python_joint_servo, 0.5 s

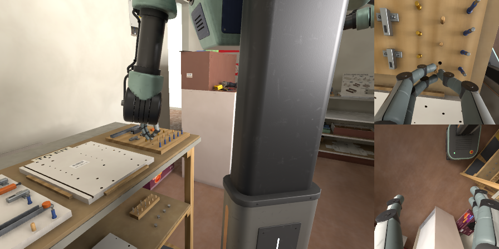R joints -16 88 130 78 -79 -50, 351 -381 279, 0 0 -100, 0 100 0, 126, tips 0 -75 146, 12 74 147, -12 74 147. L joints -9 10 108 8 -93 55, 395 287 72, 11 3 -99, -61 -79 -9, 0, tips 0 9 145, 12 -9 147, -12 -4 145. Torso joints 900. Base. Camera -498 266 393, 94 -16 -29, -17 -99 0
right.servo_j([-0.276, 1.532, 2.262, 1.365, -1.383, -0.866])
right.gripper.move(0.126)
right.move_thumb(0.000, -0.075, 0.146)
right.move_index(0.012, 0.074, 0.147)
right.move_middle(-0.012, 0.074, 0.147)
left.servo_j([-0.153, 0.179, 1.890, 0.145, -1.621, 0.962])
left.gripper.move(0.000)
left.move_thumb(0.000, 0.009, 0.145)
left.move_index(0.012, -0.009, 0.147)
left.move_middle(-0.012, -0.004, 0.145)
torso.move(0.900)
base.move(0.000, 0.000, 0.000)

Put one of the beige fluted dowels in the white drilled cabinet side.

right.servo_j([-0.285, 1.550, 2.260, 1.373, -1.365, -0.864])
left.servo_j([-0.261, 0.672, 1.847, 0.613, -1.421, 0.933])
left.gripper.move(0.001)
left.move_thumb(0.000, 0.006, 0.143)
left.move_index(0.012, -0.003, 0.144)
left.move_middle(-0.012, -0.005, 0.145)
